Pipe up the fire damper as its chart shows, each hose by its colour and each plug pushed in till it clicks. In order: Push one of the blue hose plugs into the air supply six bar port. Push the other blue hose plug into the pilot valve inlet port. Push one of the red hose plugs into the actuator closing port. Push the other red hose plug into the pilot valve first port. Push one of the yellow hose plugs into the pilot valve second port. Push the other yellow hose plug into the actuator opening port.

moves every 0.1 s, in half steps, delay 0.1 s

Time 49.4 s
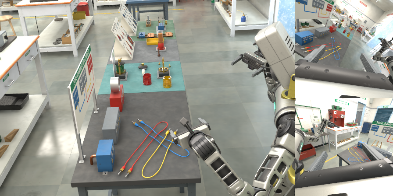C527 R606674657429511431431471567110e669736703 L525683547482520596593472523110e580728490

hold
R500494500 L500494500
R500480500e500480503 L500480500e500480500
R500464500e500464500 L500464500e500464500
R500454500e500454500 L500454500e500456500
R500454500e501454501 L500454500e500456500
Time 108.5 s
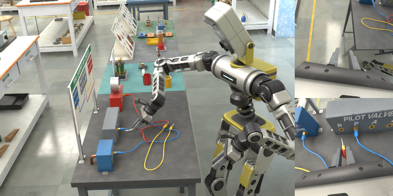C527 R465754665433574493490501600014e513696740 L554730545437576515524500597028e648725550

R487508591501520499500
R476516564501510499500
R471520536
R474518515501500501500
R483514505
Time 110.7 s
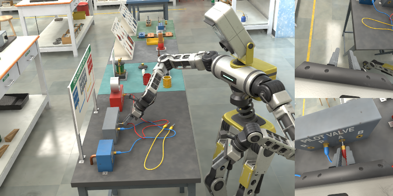C527 R451759684434575502503500600014e516695745 L554729545437576515524500597028e648725549

R467500502
R467500502
R464500502500502503500
R464500502
hold
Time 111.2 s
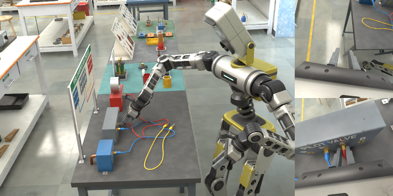C527 R447759684435576502503500600014e515695743 L554729545437576515524500597028e648725549

hold
R489500502
R496500501e500492503
R501500501
R504500502
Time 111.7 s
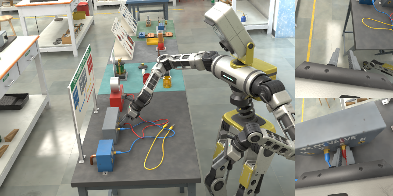C527 R447759684434575502503500600014e514694743 L553730545437576515524500597028e648725549

R506500500
hold
hold
R506500500500500500514
hold
hold
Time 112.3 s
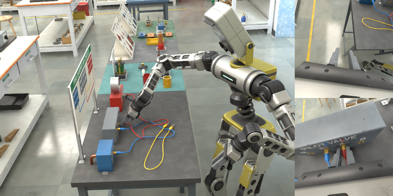C527 R447759684434575502503500600028e515694744 L553730545437576515524500597028e648725549

hold
R503494500
R511482501
R526466499500498500500
R541452498500494500500
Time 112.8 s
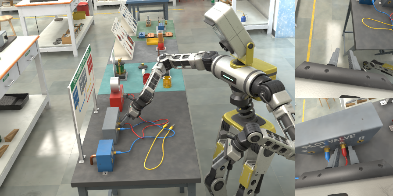C527 R450756684434575502503500600028e516693746 L554730545437576515524500597028e648725549

R544452498500484500500
R536466498501474499500
R530478498500466497500
R529482496499462499500
R530482498500462500500
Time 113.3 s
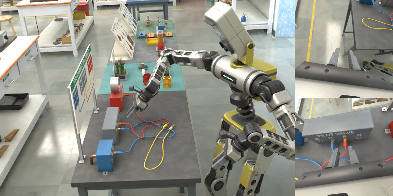C527 R459747683435575490485500599028e521688754 L554730545437576515524500597028e648725549

R531480496500464500500
R531480496499464499500
R530482498499464499500
R530482498501462499500
R531482496501462499500
